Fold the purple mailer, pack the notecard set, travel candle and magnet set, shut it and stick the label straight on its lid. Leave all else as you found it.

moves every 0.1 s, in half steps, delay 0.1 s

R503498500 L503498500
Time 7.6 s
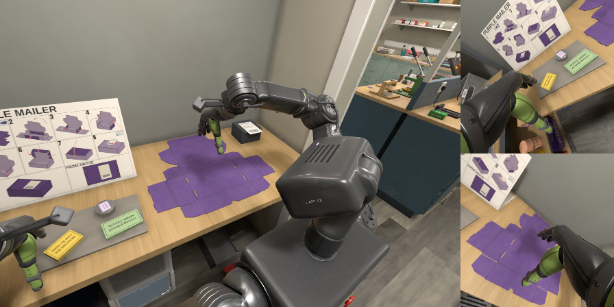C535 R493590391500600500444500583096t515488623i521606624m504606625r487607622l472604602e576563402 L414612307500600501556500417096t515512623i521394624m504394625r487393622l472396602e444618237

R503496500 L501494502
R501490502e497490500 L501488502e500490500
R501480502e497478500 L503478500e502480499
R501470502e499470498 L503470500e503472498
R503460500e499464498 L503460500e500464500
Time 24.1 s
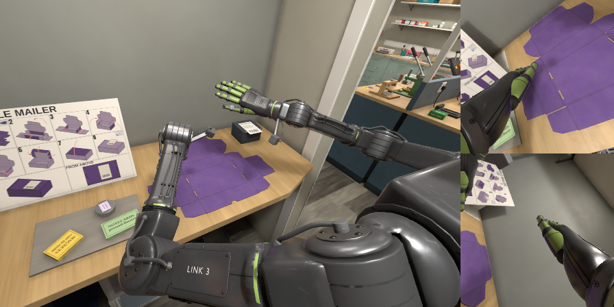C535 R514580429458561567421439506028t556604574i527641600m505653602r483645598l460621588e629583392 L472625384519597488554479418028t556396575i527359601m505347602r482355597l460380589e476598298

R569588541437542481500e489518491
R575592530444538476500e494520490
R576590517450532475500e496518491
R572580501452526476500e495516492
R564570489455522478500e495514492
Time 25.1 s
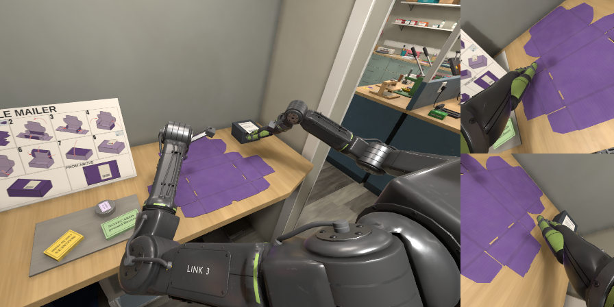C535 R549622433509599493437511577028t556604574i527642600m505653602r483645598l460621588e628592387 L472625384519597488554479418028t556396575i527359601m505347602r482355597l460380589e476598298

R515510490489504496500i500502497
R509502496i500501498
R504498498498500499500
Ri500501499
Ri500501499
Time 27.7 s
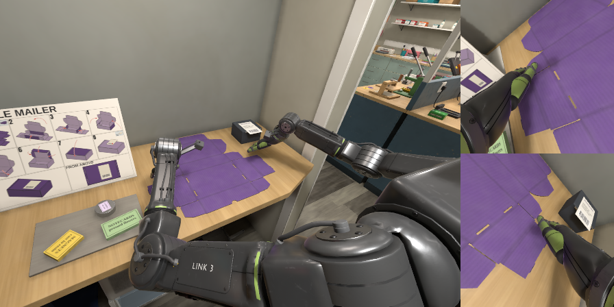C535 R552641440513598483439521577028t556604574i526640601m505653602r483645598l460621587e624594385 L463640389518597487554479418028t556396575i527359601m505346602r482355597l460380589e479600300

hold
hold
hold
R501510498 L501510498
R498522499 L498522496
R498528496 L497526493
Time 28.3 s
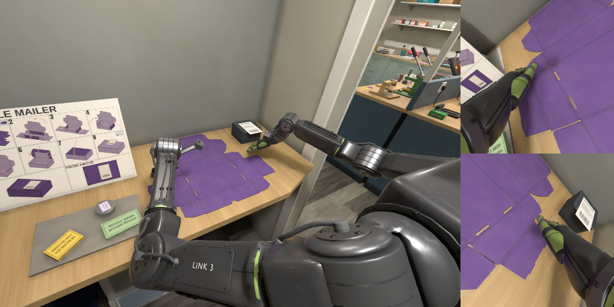C535 R552641440513598483439521577028t556604574i526640601m505653602r483645598l460622587e623594385 L463641389518598488554479418028t556396575i527359601m505346602r482355597l460380589e479600301

R498526496 L497522493502498501500
R500516496 L500514496
hold
L501500498498500499500m499501501
Lm498502502
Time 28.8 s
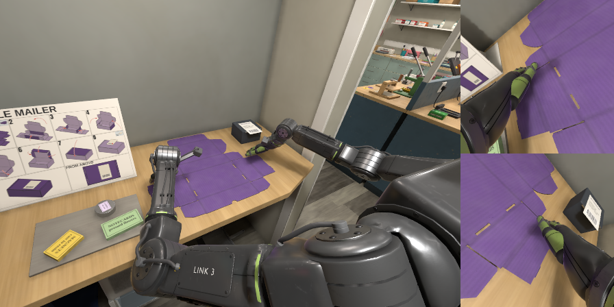C535 R551646439512598484439520577029t556604574i526640601m504656599r483645598l460622587e622596384 L462646388518598489555481419029t556396575i527359601m506345601r482355597l460380589e480602299

R505502496m501497503 L505500499
R512498484m501497504 L524498491
R522496471m501496505 L542496481m498502503
R531496463498498499500m501495505 L546496469
R538498460 L543496458498498499500m500503504
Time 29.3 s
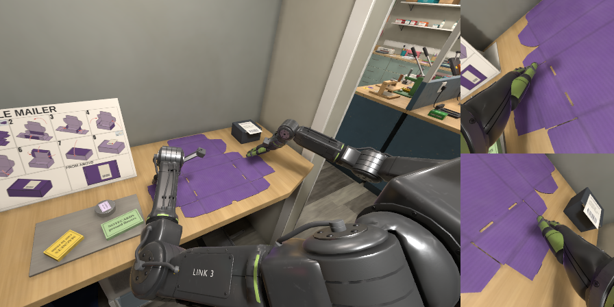C535 R552646437512598484439520577029t556604574i526641600m504655600r483645598l460622587e626598384 L466646387518598488555480419029t556396575i527359601m503345600r482355597l460380589e480603297

R539500458498498499500i501503496m500497503 L541496455m501502503
R538500460m500497503l500502497 L537498457498498499500m501503503
R535500460497498498500m500498503 L539498458m501503503
R535500460m500497503 L539500458498498499500m501504504
R537500461498498499500 L539500458m501502502
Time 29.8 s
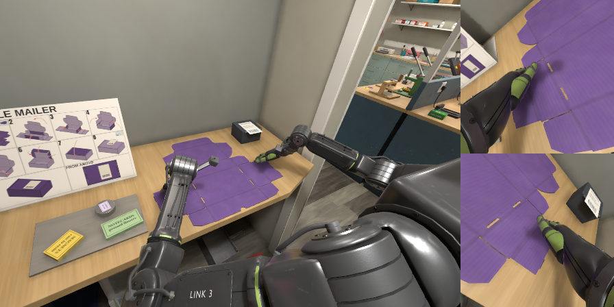C535 R561646427512598485438519576028t556604574i527641600m505653602r483645598l461622587e639604381 L476645376518598489556480419028t556396575i527359601m503347602r482355597l460380589e479606286

R537500461498498499500m500498503 L538498455
R537500461497498498500m500498503 L538498455498498499500m501502502
R537500461497498498500m500498502 L537500457e496498467
R535502460498498499500m500498502 L539500458
R535502460498498499500 L539498458498498499500
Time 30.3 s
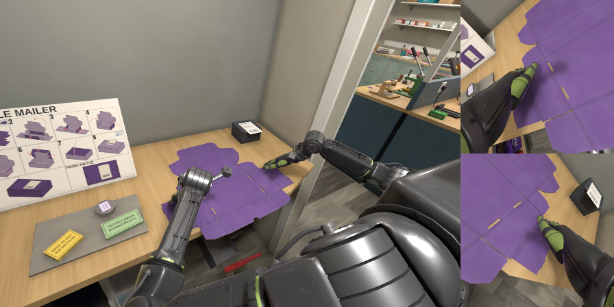C535 R570645416513598485437520575028t556604574i527641600m504653602r483645598l461622587e650607377 L486645364518598489557481420028t556396575i527359601m505347602r482355597l460380589e479607275

R537500461e540500491 L537498457
R533500464497498498500 L535500460
R520500477 L524500475m500501501
R508500491497498501500m500497503
hold
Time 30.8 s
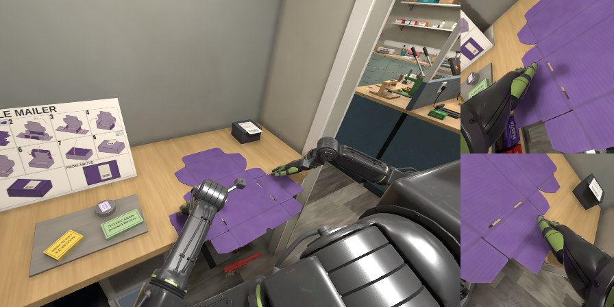C535 R578646408513598485436520574028t556604574i527641600m504654601r483645598l461622587e660608374 L495645354518598489558480421028t556396575i527359601m505347602r482355597l460380589e479607267

R502500501498500499500
R502496497 L497494501
R499476483500498500500 L480472507502506501500
R494456466503496502500m500497503 L460452513505514503500m500501501
R493464438506496506500m501500500 L449466512510524503500m500499499
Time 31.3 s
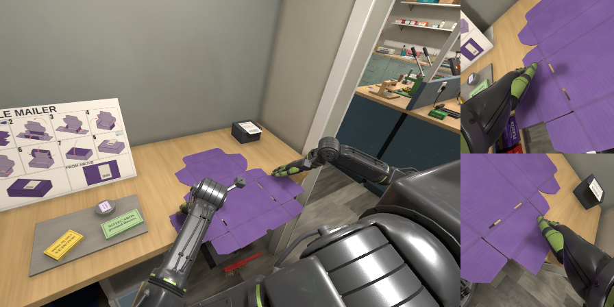C535 R578644406512598485435520573027t556604574i527641600m504652603r483645598l461622587e660608374 L493643355518598489557481420028t556396575i527359601m505348603r482355597l460380589e478606268

R492490407506494506500m500502498 L448494506511532504500
R493504391506492506500 L445506502512536507500
R490506392505492508500 L445508502514534508500
R491506394507492509500m500501499 L447510503513534505500
R492506395508492507500 L447510503513534505500
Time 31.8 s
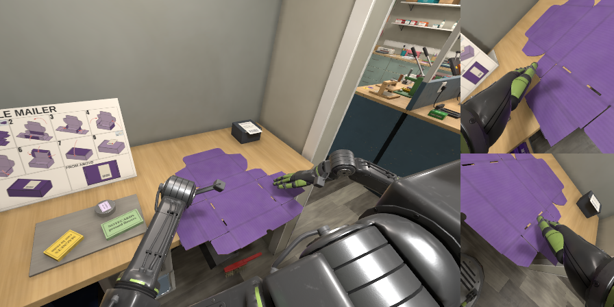C535 R575641383507599491430511570028t556604574i527641600m504653602r483645598l461622587e662613368 L478641358510599495532492406028t556396575i527359600m505347602r482355597l460380589e472597261

R491508397506494506500 L447508503512534507500
R487514397503494507500 L445508502514534508500
R483524411502496504500 L447506503515534506500
R480534428e478526463 L448508506514534508500
R486534457e488514477 L450512514514536508500
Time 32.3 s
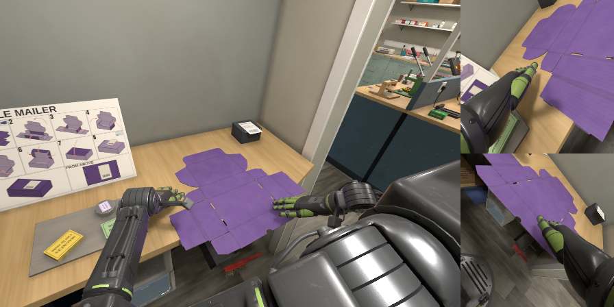C535 R571644356502600497426503567028t556604574i527641600m504653602r483645598l461622586e659623357 L462643359505600504501504400028t556396575i527359600m505347602r482355597l460380589e470591259

R498526485e502506489 L453518524515534506500
R504522498 L459526538517532507500
R503520499l499501499 L464530553518532508500
Rl499502498 L468532565518532508500
R502504501m500498502 L473532565518530508500
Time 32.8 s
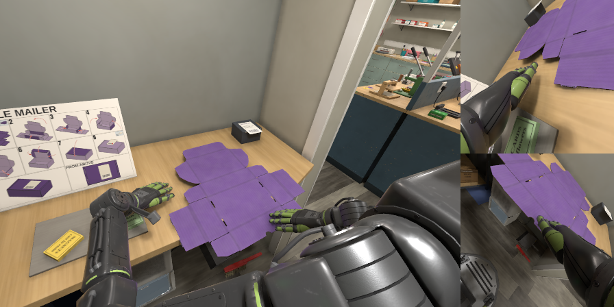C535 R568652350502600498426503567029t556604574i527641600m504655600r483645598l461622586e658625353 L449650368502598518469518406028t556396575i527359600m505347602r482355597l460380589e473599273

R503500499l500502498 L484522542513520505500
Rm500498502 L496506511
Rm500498502
R504498498500500500500m500498503
R503500499l500499501
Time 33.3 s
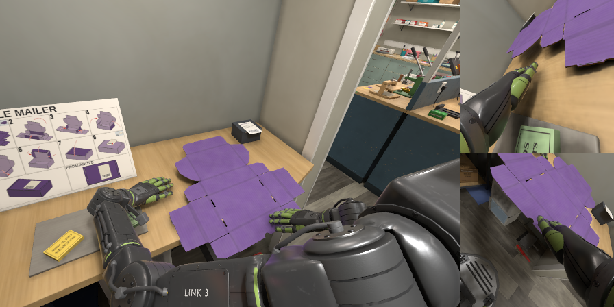C535 R568652351502600498426503567028t556604574i527641600m505654601r483645598l460624584e658625353 L445654378502596527456525414028t556396575i527359600m505347602r482355597l460380589e476602288

hold
Rl500499501 L508502510502502501500
L521508531505506503500
L536510549507508504500
L547506551506504501500
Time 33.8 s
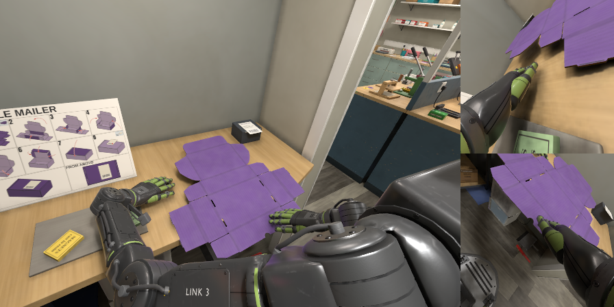C535 R568653351502600498426503567028t556604574i527641600m505654602r483645598l460623585e659625353 L447656381502596528454526415028t556396575i527359600m505347602r482355597l460380589e477602291

L553502548
Rm499498502 L555500544502500501500
L555498544502500501500i500497496
L557498545503500499500
R500494500500500500500 L548498540i500497495
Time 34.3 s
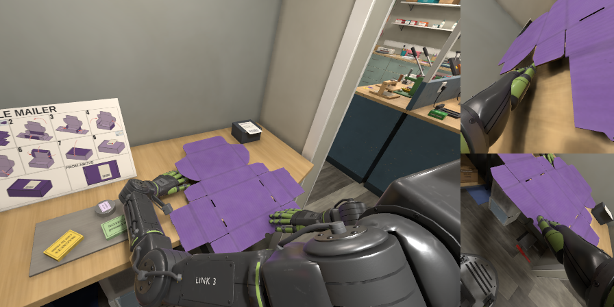C535 R568652351502600498426503567028t556604574i527641600m504654602r483645598l460623585e659625353 L460657394502595531452528417028t556396575i526359600m505347602r482355597l460380589e482606297

R498478503501500503500 L527496521i501497495
R486468512503498507500 L509496505i501497495
R461470526501492510500i500500499m500501499 Li500499498m499499500
R439480540499484513500
R426488554495480516500m500501498 Li500499499
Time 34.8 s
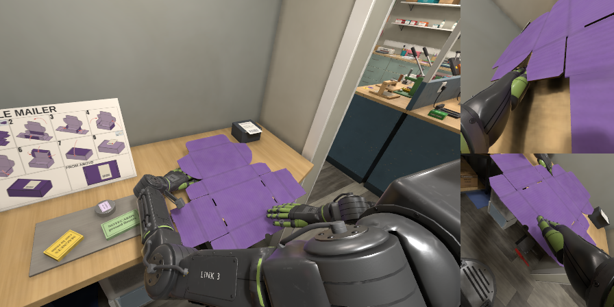C535 R564648354498600499424499565027t556604574i527641600m504652604r483645598l460623585e655624355 L467657400502595532452529417029t556396575i527358599m505346602r482355597l460380588e484607300

R424496557494480518500i500501499e471478541 Li500498497m500499499
R430504551495482516500i500504495e473480533
R447514538497488512500e479488520 Li500498497
R472528520499494509500 L502496497
R491538507
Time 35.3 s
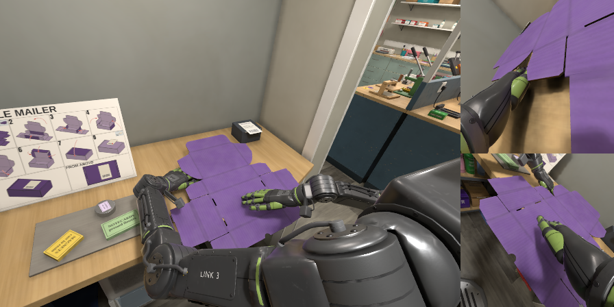C535 R545648367486599494415491551027t556604574i526640601m504653602r483645598l460623585e648620364 L466657400502595532452529417029t556396575i526359600m504345601r482355597l460380588e484607300

R502544501m501499502r500501499 Li501497496m500501500
R502542501m501499502r500500499 Li501497495
R503530499i500503496m500499502r500499500 Li501497496
Ri500502497r499498502 Lm501500500
Rm500496505r499497503 Li501497495m500500501
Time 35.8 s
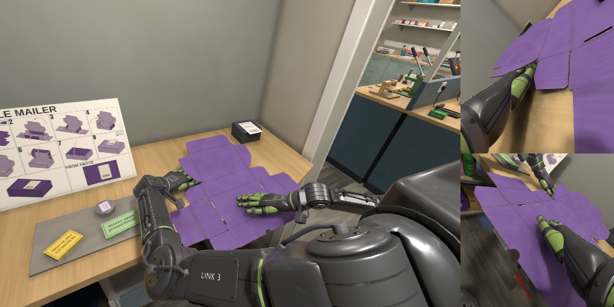C535 R543655369480598496415485550031t556604574i527643598m504657597r483648593l460623585e649621361 L466657399502595532452529417029t556396575i526359600m504346601r482355597l460379588e484607300

Ri500501498r499495506 Li501497495
R507518497i500501497m500495507r499494507 Li501497494
R506524497i500501497m500494507r499494508 Li501497494
R507526497i500501497m500494508 L509494505501504498500i501496493
R507526497i500501497 L523488520505516491500i501495492l500498497
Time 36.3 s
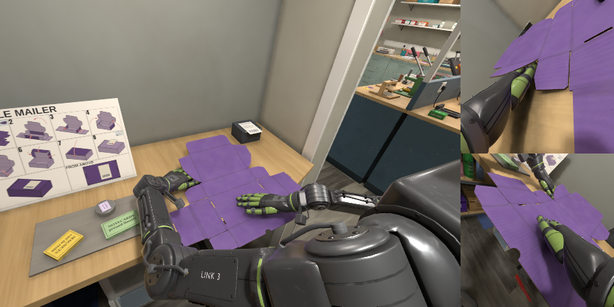C535 R542655369479598497415484550031t556604574i527643597m504657597r482648593l460623585e650622361 L466657400502595532452529417029t556396575i527358599m504346602r482355597l460379588e484607300

Ri500501496m500493508 L536482533507522483500i501495491
Rm501492509r500492510 L542474539511522478500i501495490
Rr501491511l500499501 L547464535508522479500t502500498i501495491
Ri501500499m502490511r501490512 L549448520501526482500i501496491
Ri500499502m502490512r501489512 L545438506498528492500t503500497i500502503
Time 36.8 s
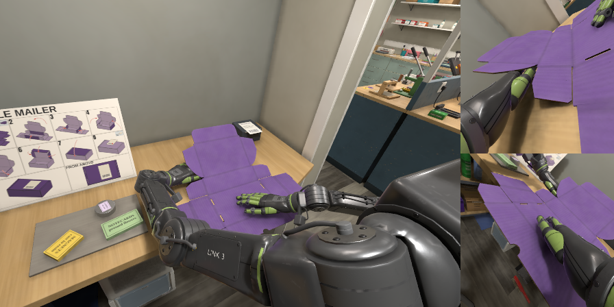C535 R542656370478598498416482551032t556604574i527644594m503658596r481649592l460624584e650622360 L475653407522591536444542428032t554396576i528352590m504346602r482355597l461380588e488602314

Ri500499503m503489512r501489512 L534438494499526509500t502499498i499506509
Ri500498504m503489512r501488512 L525448485505520524500t501499498i499507511
Rm502488513r501488512 L520456477509518528500t501499499i499502504e474512450
Rm502488513r501488512 L519462476510518529500t503501499i499501502
Ri500500501m502488513r501489511 L517466480510516529500t504501499
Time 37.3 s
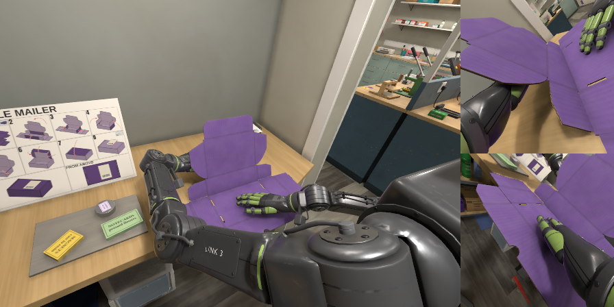C535 R542656370478598498416482551031t556604574i527643597m504656598r482647594l460623585e650622360 L483639405520592533426536443029t554395574i527356596m504346602r482355597l461380588e485600311

R510524492m502487513 L518472481510516529500t505501499i500501501
Ri499500500m502487514 L517476480509516531500t505502499
Ri499498502r500489512 L516480481509514531500t503501500
Rm502487514r500488512 L514484485509514531500t501500500
Ri500501499m502485515 L514488485508516533500t500500501
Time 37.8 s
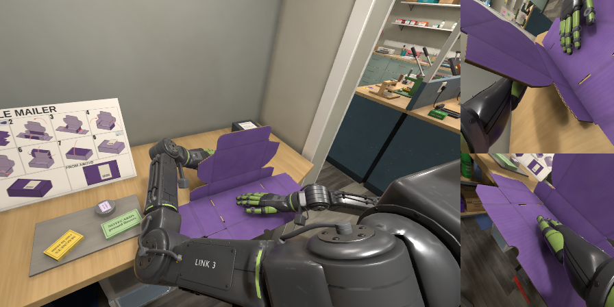C535 R542655370478598498416482551030t556604574i526643597m504656599r482647595l460623585e650622360 L487632401498592540411516457029t556395573i527357597m504346602r482355597l461379588e480600302

Ri500501499m502484516r501488513 L518490485507516532500t502501500
Rr501488513 L518490485507516532500t505502500
Rm502484516r501487513 L519492483505516531500t503502500
Rm502484516r501487513 L520496482502516532500t505502501
Rm502483516 L524500479502516532500t506503501
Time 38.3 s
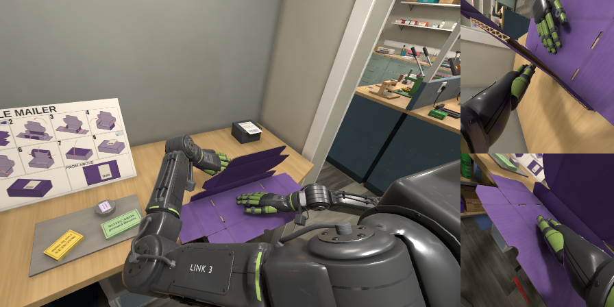C535 R542655370478597498416482551030t556604574i526644597m504655600r482646596l460623585e650622361 L490629397478585547405491471028t553395574i527357597m504346602r482355597l461379588e477599298

Rm502484515r501487513 L526502480501514531500
L524508479498514527500
Rm502484515r500487513 L521510484499512521500t505502500
Rr500487512 L511506490500506512500
Rm501483515
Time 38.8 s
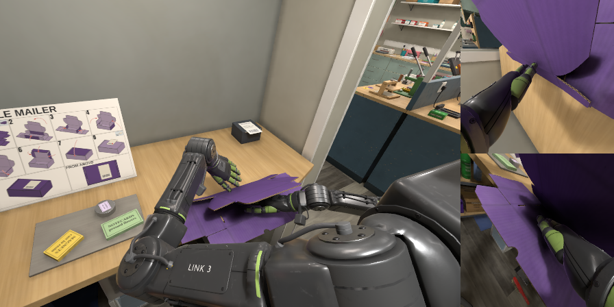C535 R542655370478597499416481551030t556604574i526644597m505654601r483645597l460623585e650622361 L495630393463577551407467483030t555396575i527357597m504346602r482355597l461379588e476598296

Rr500488512 L504502498t507502499
Rr500487512
Lt508503499
hold
L498500503500500496500
L485492517500496484500t506502498
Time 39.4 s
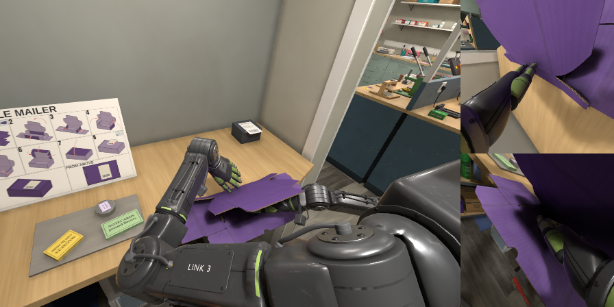C535 R542655370477597499416481550029t556604574i526644597m504653602r482644598l460623585e650622361 L495630392462577551408466483030t554396575i527357597m504346602r482355597l461379588e476598296

Rr501488511 L474488529502492473500t509503499
L470490531502490469500t505501499
L476496525501488468500
Rm502484515 L482500519498486468500
L484502516496486472500t499500500
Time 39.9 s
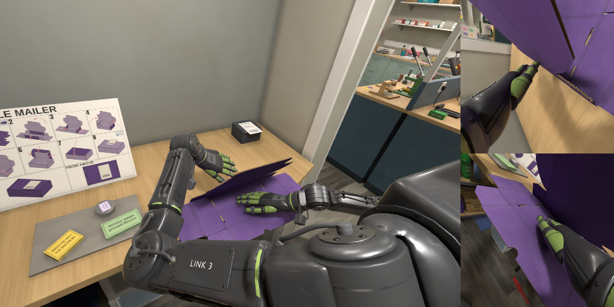C535 R541655370478597499416481550029t556604574i526644597m504653602r482644598l460623585e650622361 L490629399478585548404488476031t561398573i527357597m504346602r482355597l461379588e477598300

L487504513494486471500
Rr501489511 L488508512492484470500t498499500
L488510512491484472500t501500500
L490510513493486473500
L491514515492488470500t498499500
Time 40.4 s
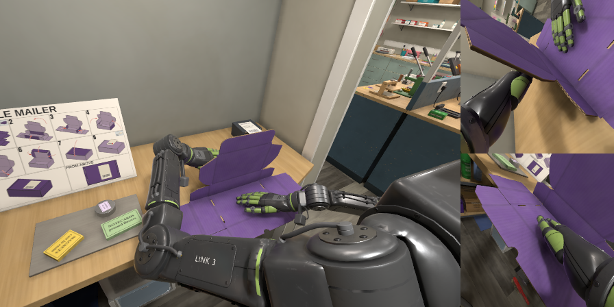C535 R542655370478597499416481551030t556604574i526644597m504654601r482645597l460623585e650622361 L487632402497591541408513462031t559397574i527357597m504346602r482355597l460379588e480599305

L490518517492488470500t498499500l499498497
L488520516491486472500t496499500
R512512488m502483516 L488524516490486473500
R513472489493498489500 L486528520488484474500l500498497
R515442486499500497500m501484514r500489510 L478520510489486479500
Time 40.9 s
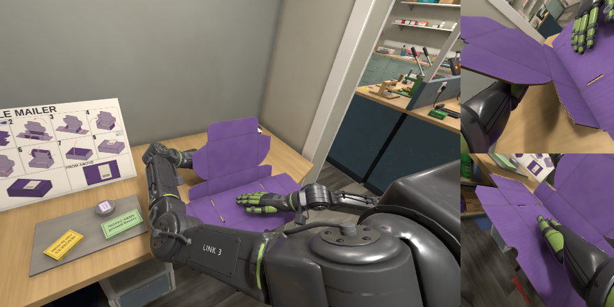C535 R542654370478598498416482551029t556604574i526644597m505653603r483644599l460623585e650622361 L484638407518592534421534450029t556396574i527357597m504346602r482355597l460379588e485598314

R520436482509502512500r500497503 L456494483495492497500
R524446475517504522500m499508493r499506494 L437472461498498511500
R526456469521504527500m498514488r500509492 L429462451499500513500
R526460469523504528500m499513488r500508492 L428462453501502514500
R525462473523504528500m499508492r500505495 L432466455498502515500
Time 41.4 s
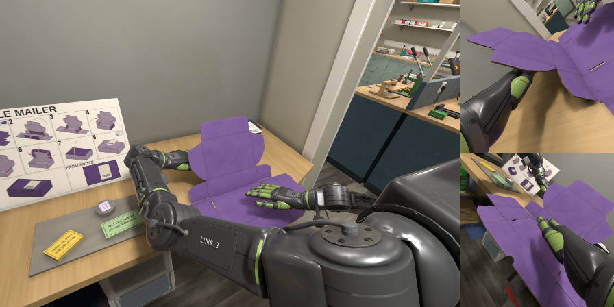C535 R546640365465593510420465550026t556604574i526644597m505646610r482640603l460623585e657623356 L471636402519593530425534443030t555396574i527357597m504346602r482355597l461379588e481593314

R524464475523504528500e549508448 L434470451498502515500
R525464473525504529500 L438470447497502517500
R525464473525504529500 L442470440493502519500
R525464473524504530500 L445470435491502520500
R520470477520502526500 L445472435492502521500e471476455
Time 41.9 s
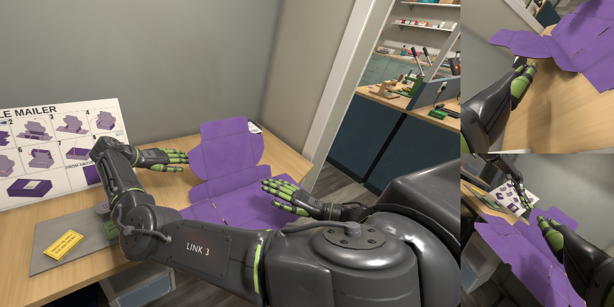C535 R552630359444577531435436541030t555604574i526644597m504654602r483645598l460622585e670626340 L452628388505596528420521444030t555396574i527357597m504346602r482355597l461379588e473587306

R513484487511502513500 L447472436492502521500
L454476447493502517500
L477486472
L497494493499500502500
hold
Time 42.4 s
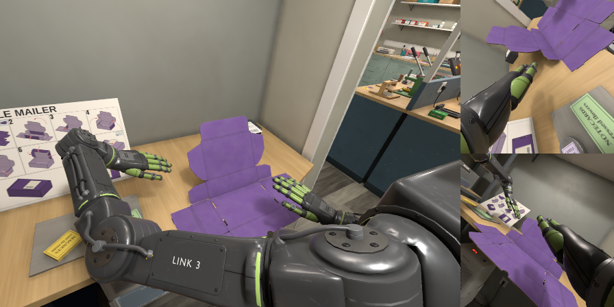C535 R554626357436567539444425536030t555604574i526644597m504654602r483645598l460622585e674626330 L438622374491597522417505444030t555396574i527357597m504346602r482355597l461379588e468582297

hold
hold
hold
R502498497 L502498497
hold
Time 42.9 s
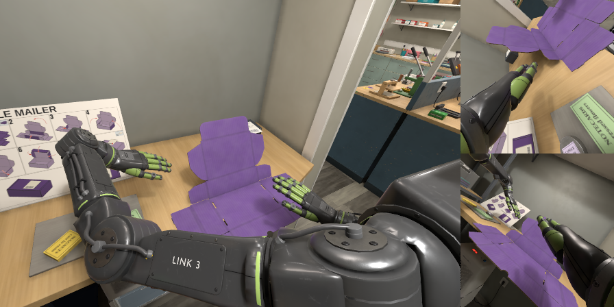C535 R554626357436567539444426536030t555604574i526644597m504654602r483645598l460622585e674626330 L438622374491597522417505444030t555396574i527357597m504346602r482355597l461379587e468582296

R504498498 L504496498
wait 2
Ll500499499
Lt507505503i499503504m500502501r500500501
Lt522526517i498508510m500510509r501504505
Lt518556535i496523520m500526518r502512511l503505505
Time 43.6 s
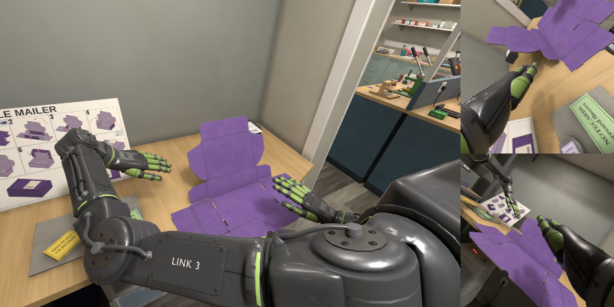C535 R554626356436567539444426536030t555604574i526644597m504654602r483645598l460622585e674626330 L438622373491597522417505444031t559399576i526358599m504348603r482355597l461378587e468582296

Lt489581545i495532522m500529517r503522517l507511511
Lt443590534i497524515m500532512r504531518l509512511
Lt448562516i498514507m500523506l508512510
Lt463529502i500507503m500514503r502515506
Lt487513497i500504502r501506502
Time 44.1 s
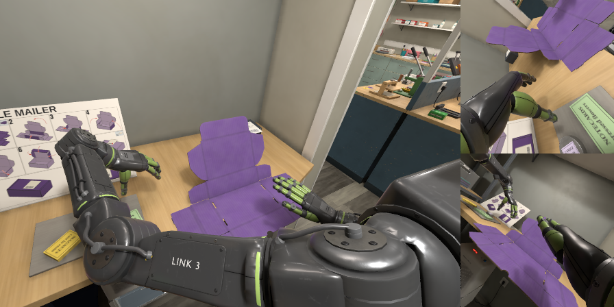C535 R554626356436567539444426536030t555604574i526644597m504654602r483645598l460622585e674626330 L438622374491597522417505444096t526504626i521391623m504390624r487389620l471393600e468582296

Lt492506498r500503501l501501501
Rt504497502i500498503m500499501
Rt520478513i498489511m500492507r500498502
Rt520450532i497481518m500481515r502488511l502497504
Rt497423544i496473521m500467519r503481515l506492509
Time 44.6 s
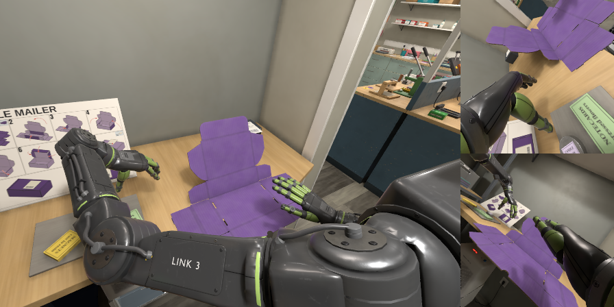C535 R554626356436567539444426536035t568592582i525637604m504649607r483643599l460622586e674626330 L439622374491597522417505444096t515512623i521394624m504393625r487393621l472396602e468582296

Rt452410538i496474516m500467515r504468519l510484515
Rt442430519i498481510m500477508l509488511
Rt456462503i499491504m500486503l505494505
Rt481484497r501494502l502495503
Rt493497499i500498501m500495500r501496501l501497502 L504498498
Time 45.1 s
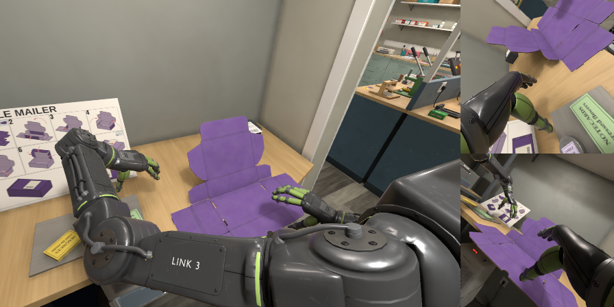C535 R554626356436567539444426536096t519492624i521606624m504609625r487610621l471607600e674626330 L439622374491597522417505444096t515512623i521394624m504393625r487393621l472396602e468582296

Rt497513500i500488501m500486500r500486501l502490506 L526494488497500501500
Rt499512501r500486501l501490505 L561490471494500499500
Rt500512500i500488500m500488500r500488500l500489505 L587486459490500497500
Rt500510500i500489500m500488500r500489500l500489503 L595486454490500494500
Rt500511500i500488500m500488500r500489500l500489501 L595486454490500494500
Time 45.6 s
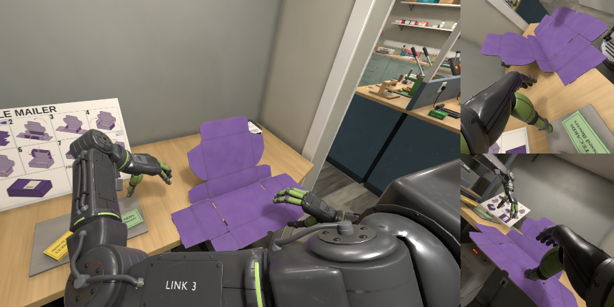C535 R554626356436567539444426536073t515504625i521591625m505593625r487593622l472591609e674626330 L452620367492598517417503444096t515512623i521394624m504393625r487393621l472396602e467585285

Rt500504500i500490500m499489500r500489500l500496500 L594488456490498494500
Rt500508500i500496500m500499500r500494500l500499499 L593488457490498494500e495488446
Rt500502500i500498500m500497500r500496500l500499500 L594488458490500494500e495482453
R504510498t500503500i500499500 L594496474491500495500
R505530496500498500500t500507499i500494499m500495499 L596506499493500496500
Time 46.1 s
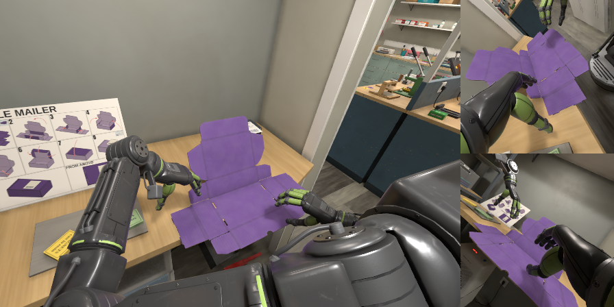C535 R554626356436567539444425536052t515514625i521580625m504582625r487580622l472583609e674626330 L477618355496600507418501443096t515512623i521394624m504393625r487393621l472396602e465584269

R508544495502496501500t501519497i500488499m500493499 L592518525
R509546496502494504500t500499500i500501500m499500500e514498473 L582526546
R506538497503496506500m500502501 L568526550501500498500
R505530499504496509500 L554522542
R505524499505494512500m500501500e500500449 L545518534
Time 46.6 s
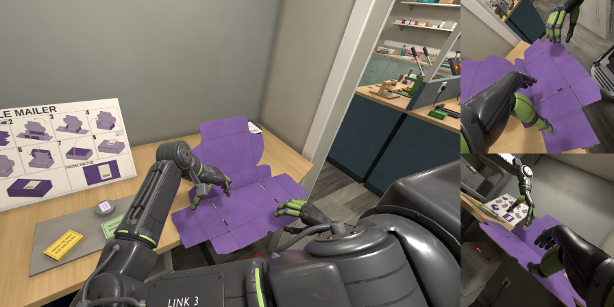C535 R555637356433564538445423532046t515517624i521578625m504579625r487580622l472582609e677626323 L499624364498600505418501443096t515512623i521394624m504393625r487393621l472396602e468592277

R507528497506494510500e501498468 L541520529
R507534497507494511500e507496520 L534534529
R504534498507492516500e510492573 L527546530
R505526499508490518500 L523554528
R505514499505494512500 L515560523
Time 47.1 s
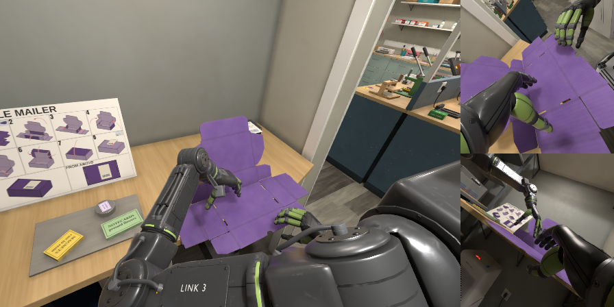C535 R556645355424553537453415524049t515515625i521579625m504579625r487580622l472582609e678625323 L508634372498600505418501443096t515512623i521394624m504393625r487393621l472396602e473598286

L506560513
L502548504
L501532498
L500522496
hold
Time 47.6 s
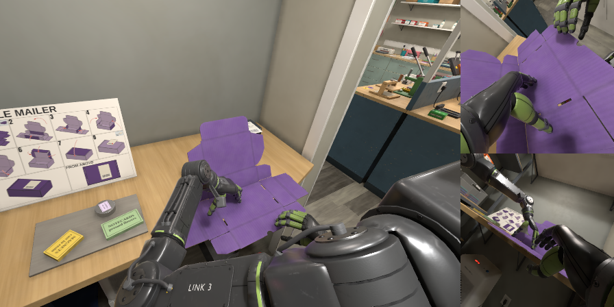C535 R556646354421550536456413522049t515515625i521579625m504579625r487580622l472582609e679624330 L509645375498600507418503443096t514513623i521394624m504394624r487393621l472396602e477603288

hold
hold
Lt501499501m499499502
hold
R498498503 Lt502498501
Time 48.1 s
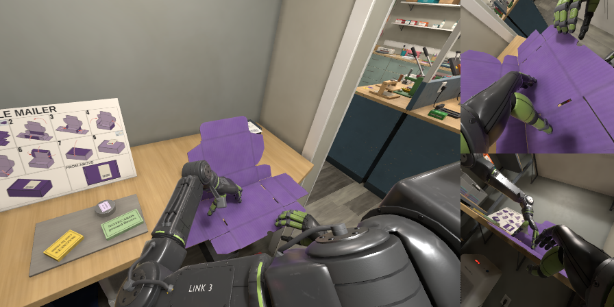C535 R556646354421550536455413522049t515515625i521579625m504579625r487580622l472582609e679624330 L509645375498600507418503443096t514513623i521394624m504394625r487393621l472396602e477604288

R497500505 L499520497
R499500506
Lm499498501
hold
hold
Lt502498501
